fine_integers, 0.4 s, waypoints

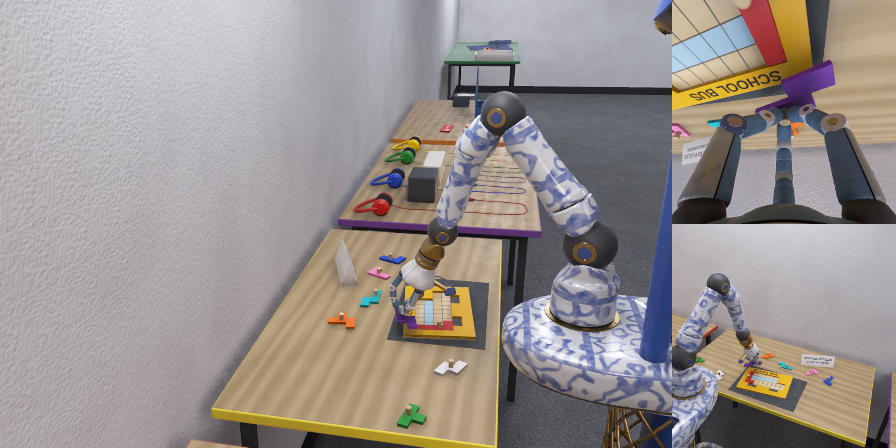R 485 -126 71, 41 -8 -91, 61 77 21, 7, tips 0 -10 145, 11 6 145, -10 6 145. Base. Camera 271 1388 899, 23 -90 -36, -97 -24 -3
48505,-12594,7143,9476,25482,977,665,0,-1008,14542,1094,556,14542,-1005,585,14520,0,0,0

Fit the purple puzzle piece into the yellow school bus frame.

40592,-18598,7130,10604,25079,702,0,0,259,13826,-554,-480,13442,638,-288,13457,1,3,0
